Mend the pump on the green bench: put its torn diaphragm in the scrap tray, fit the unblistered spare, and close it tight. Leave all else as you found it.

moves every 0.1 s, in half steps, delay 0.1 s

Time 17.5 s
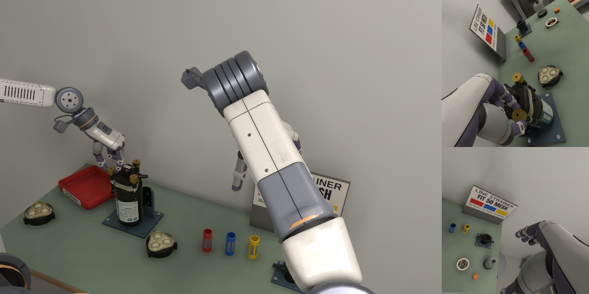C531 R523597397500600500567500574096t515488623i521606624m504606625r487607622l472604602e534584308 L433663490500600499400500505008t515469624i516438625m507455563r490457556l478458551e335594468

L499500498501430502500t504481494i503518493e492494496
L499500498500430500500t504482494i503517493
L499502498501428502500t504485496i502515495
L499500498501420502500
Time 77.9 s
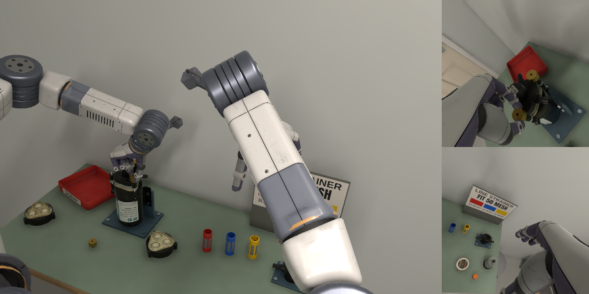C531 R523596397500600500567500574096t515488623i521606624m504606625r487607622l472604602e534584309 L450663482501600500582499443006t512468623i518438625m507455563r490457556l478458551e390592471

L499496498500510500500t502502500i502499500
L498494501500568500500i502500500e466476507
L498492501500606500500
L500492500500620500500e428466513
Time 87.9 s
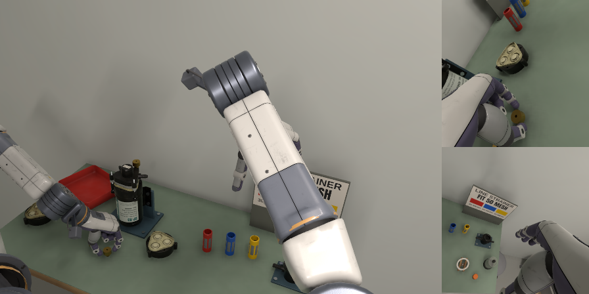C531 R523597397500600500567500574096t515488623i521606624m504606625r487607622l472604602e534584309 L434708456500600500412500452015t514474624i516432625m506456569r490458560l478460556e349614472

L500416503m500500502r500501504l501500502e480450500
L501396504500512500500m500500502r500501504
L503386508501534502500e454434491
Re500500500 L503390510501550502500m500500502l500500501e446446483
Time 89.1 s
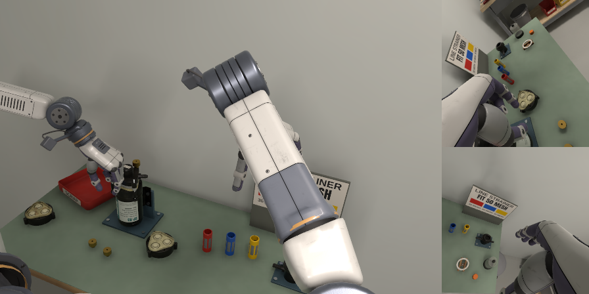C531 R523596397500600500567500574096t515488623i521606624m504606625r487607622l472604602e534584309 L437659464499600501404499530016t514475624i515432626m507456574r490460566l478461560e335592468

L526438580500586500500
L533458597497590500500
L535488600497588500500
L532510595500582500500
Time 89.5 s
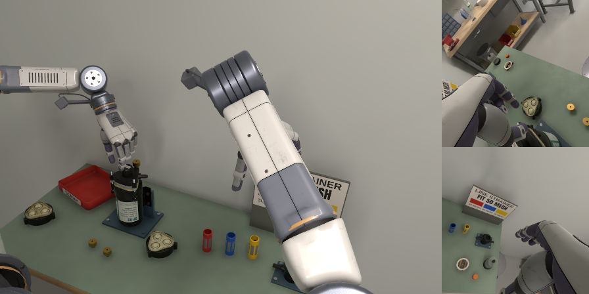C531 R523597397500600500567500574096t515488623i521606624m504606625r487607622l472604602e534584309 L441649479500600500435500576016t514475624i515432626m507456574r490460566l478461560e349596473

L527522586503572500500e647512505
L525528576501564502500e645508489
L520528562501554502500e639506481
L516524550504544502500
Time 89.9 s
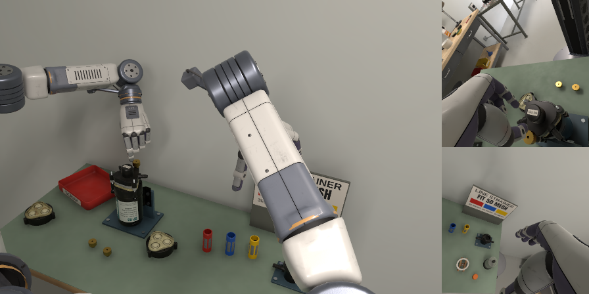C531 R523597397500600500567500574096t515488623i521606624m504606625r487607622l472604602e534584309 L447653495501600499477501597016t514475624i515432626m507456574r490460566l478461560e377599474

L509516533504530502500
L503508518
hold
hold
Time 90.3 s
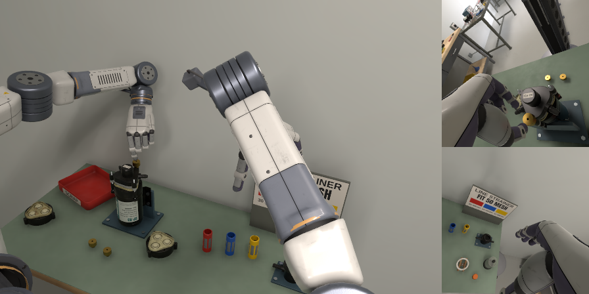C531 R523597397500600500567500574096t515488623i521606624m504606625r487607622l472604602e534584309 L449655501500600499494501600016t514475624i515432626m507456574r490460566l478461560e395601470

hold
hold
L500502500
L500514500
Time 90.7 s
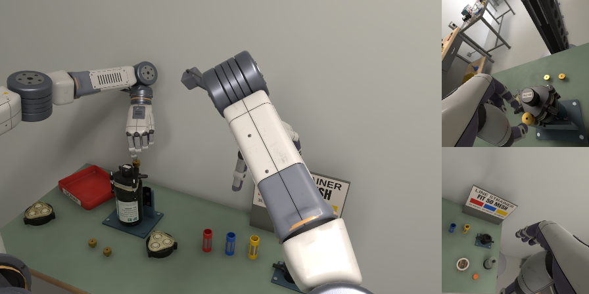C531 R523597397500600500567500574096t515488623i521606624m504606625r487607622l472604602e534584309 L449656501500600500494500600016t514475624i515432626m507456574r490460566l478461560e395601470

L498528501
L500536500
L500534500
L502526499
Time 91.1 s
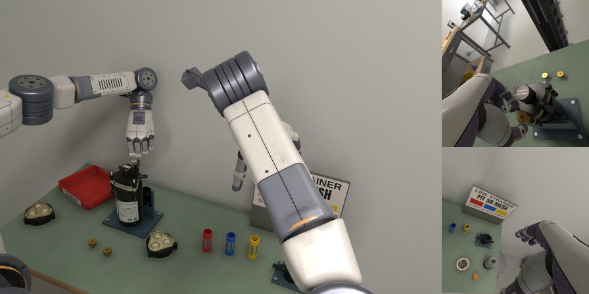C531 R523597397500600500567500574096t515488623i521606624m504606625r487607622l472604602e534584309 L449661501500600500494500600016t514475624i515432626m507456574r490460566l478461560e396603470

L500516500t501496501i500506500
L500506500500498500500
L500502500500496500500t500496500i500506500
Lt500495500
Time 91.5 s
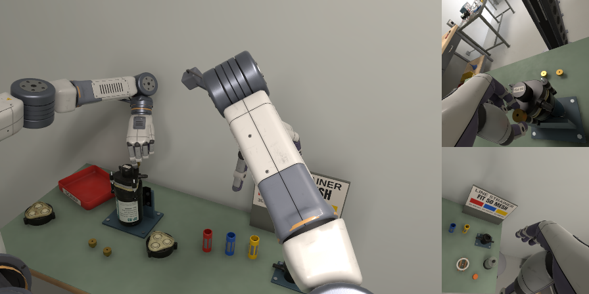C531 R523597397500600500567500574096t515488623i521606624m504606625r487607622l472604602e534584309 L449664501500600500493500600011t515472625i515437626m507456574r490460566l478461560e396605469

Lt501487496i502513495m500500499r500499499l501500499
Lt503475491i505525489m500500497r500500497l501500497
Lt503472488i505528487
Lm500500497r500500497l500500497
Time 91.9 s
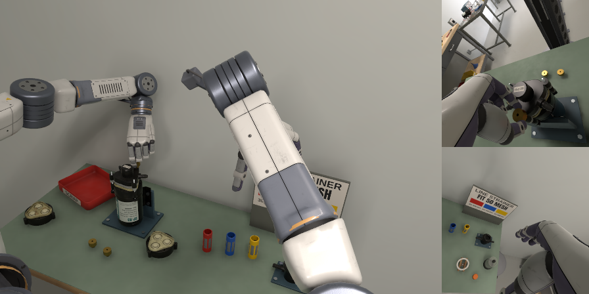C531 R523597397500600500567500574096t515488623i521606624m504606625r487607622l472604602e534584309 L449664501500600500492500600006t514469624i522440625m507456572r490460564l479461558e396605470

L497500500500478500500t505471488i499528486m500500497r500500497
L500498500502434499500t507471489i503528487m500500497r500500497l500500498e408486527
L503498500502394499500t507474490i503525489m500500497r500500497l501499498
L501498502502374499500t506475491i503523490m500500497r500500497l501499498
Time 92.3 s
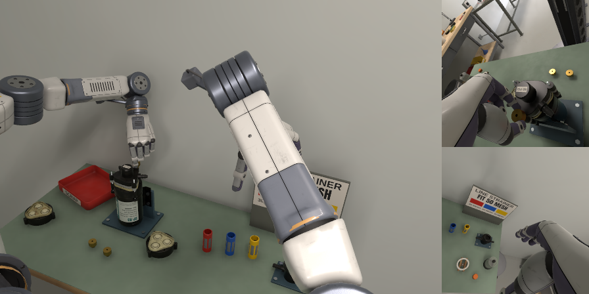C531 R523596397500600500567500574096t515488623i521606624m504606625r487607622l472604602e534584309 L448664501499600501465499594006t514469624i516439625m507456568r491460560l479460555e389604472

L501498502499374498500t504477491i504522491m500500497l500499498e355480511
L501498502499380498500t503479493i502521492m500500497r499499498l500500498
L501498502500388497500t503481493i501520492m500500497l500499498
L501498502500404497500i503519493m500499498
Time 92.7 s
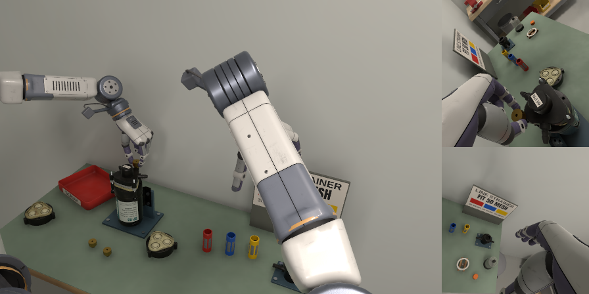C531 R523597397500600500567500574096t515488623i521606624m504606625r487607622l472604602e534585309 L449664501498600500408499538006t516469624i515439625m507456565r490460557l479459552e362600475

L501498502500418497500t502482494r500498499l500499499e457456492
L501498502502426499500t501484495i503517494m500499499
L500498503500430500500t500492498i501509498r500499500e495440494
L498500501500434500500t500499500i499500500m500501500r500501501
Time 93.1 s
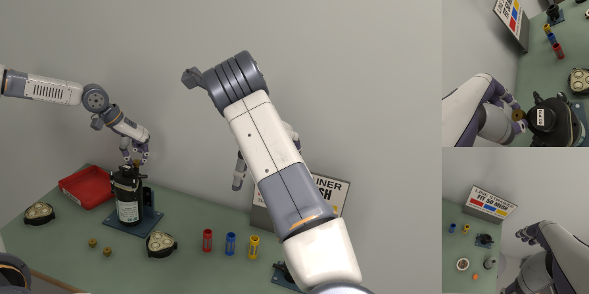C531 R523597397500600500567500574096t515488623i521606624m504606625r487607622l472604602e534584309 L449664501500600500401500484008t517469624i515439625m507455563r490458556l478458551e352593473

L498500501500436500500t500499500i500501500m500501501e503478498
L500500500500436500500e498512501
L498502501500428500500
L498500504500416500500
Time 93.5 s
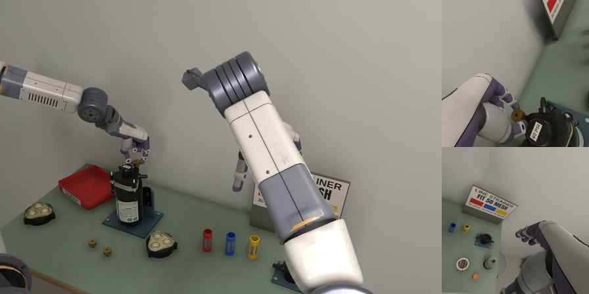C531 R523597397500600500567500574096t515488623i521606624m504606625r487607622l472604602e534584309 L449664501500600499417499444009t516470624i515437626m507456563r490459557l478458551e352588472

L500500503500408500500
L500500503500396500500
L500500500500382500500t500498499i500504498
L500500500501374502500i501505498e610500502
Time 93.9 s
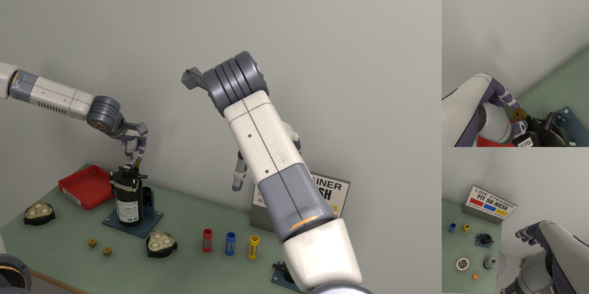C531 R523597397500600500567500574096t515488623i521606624m504606625r487607622l472604602e534584309 L448664502500600499468499405009t516470624i515437626m507456563r490459557l478458551e359589474

L502500499501372502500t501497499
L502498499501372502500t500495499i501505499m499501511r500501509l501503508e613512490
L502500499500374500500t500490498i501508498m500500505r500501505l500501504
L502498499498412501500t500496499i500503499m500499500r500499500l500500501
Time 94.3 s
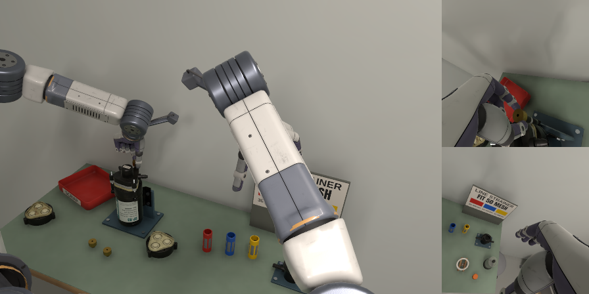C531 R523597397500600500567500574096t515488623i521606624m504606625r487607622l472604602e534584309 L448663502501600500551500414008t515471624i516438625m506457569r490460562l479460555e379590473

L502498499498462501500t501501500i500499500m500499494r500501496l500498496
L500496500498532501500t502503500i500498500r500500496e482484503
L500494500500586500500m500500498l500499497
L499492498499616498500i500499500m500500499
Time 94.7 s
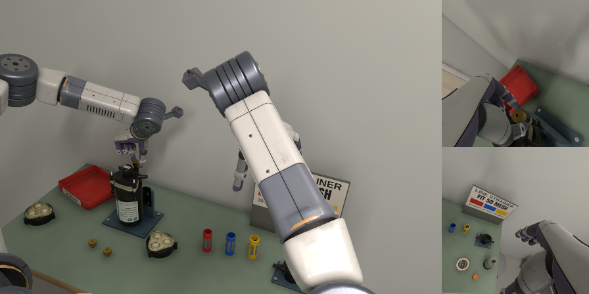C531 R523597398500600500567500574096t515488623i521606624m504606625r487607622l472604602e534584309 L449663502500600500561500421011t516473624i516436625m506456565r490460558l478458552e387592472

L499492498499626498500i500498500m500500502r500500502l500501501e391482509
L499494498499628498500t499500500m500501505e386488503
L502496499500630500500m500500504r500499504l501503503
L502498499500618500500i499499500m500499504r500500504l501501505
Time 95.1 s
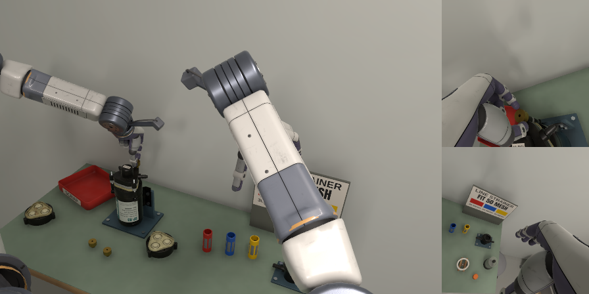C531 R523597397500600500567500574096t515488623i521606624m504606625r487607622l472604602e534584309 L449662502500600499482499402013t516473624i516434625m507457568r490460560l478459553e367588474

L500498500499604498500m500499504r500500504l500500504e433496492
L500500500499594498500m500500502l500501503
L500500500499584498500m500500502r500500502l500500502
L500500500500574497500m500500502
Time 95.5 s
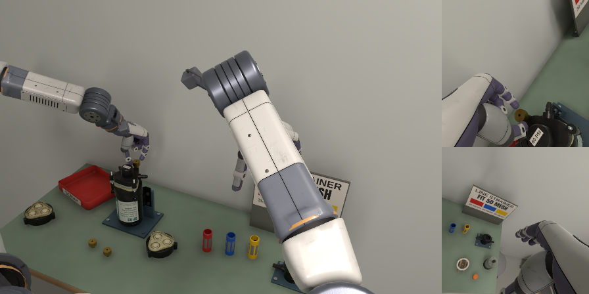C531 R523597397500600500567500574096t515488623i521606624m504606625r487607622l472604602e534584309 L449662501499600500422499437013t515473624i515433625m507456571r490460564l479461558e353588473

L501498502500570497500r500500501l500500501
L501498502499570498500m500500502e494534502
L501500502500574500500e501558504
L500502500500578500500
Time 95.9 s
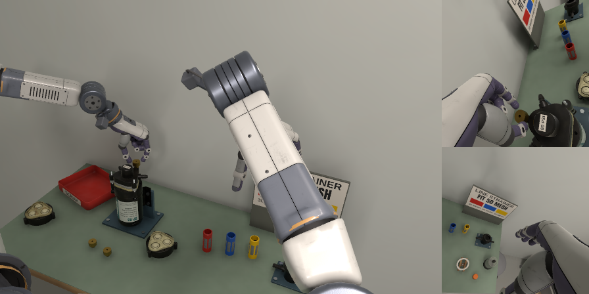C531 R523597397500600500567500574096t515488623i521606624m504606625r487607622l472604602e534584309 L449661501499600500402499480013t515473624i515433625m507456574r491460565l478461559e350592473

L498502501500584500500
L500502500500594500500
L502502499500606500500
L502504499500616500500e612522505
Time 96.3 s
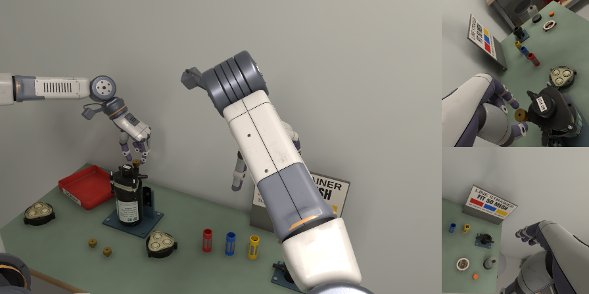C531 R523597397500600500567500574096t515488623i521606624m504606625r487607622l472604602e534584309 L448662501499600500407499538013t515473624i515433625m507456574r491460565l478461559e356602474

L502506499500622500500
L500506500500628500500
L502506499500626500500t500497500i500503500e667504469
L502504499501588502500t500496500i501505500
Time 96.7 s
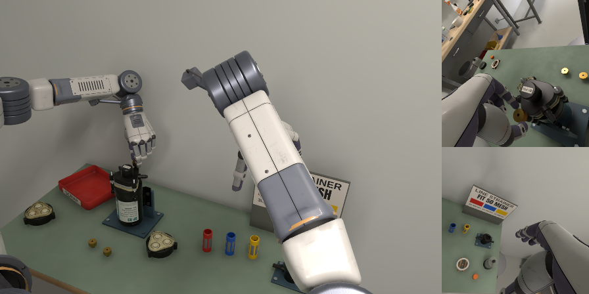C531 R523597398500600500567500574096t515488623i521606624m504606625r487607622l472604602e534585309 L449663501501600500465500594013t515473624i515433625m507456574r491460565l478461559e380606474

Lt500498500i500502500
L496502501t500493498i501506498m500500499
L496500501501500502500t501482494i502516494m500500497r500500498l501499498
Lt503472489i505525489r500500497
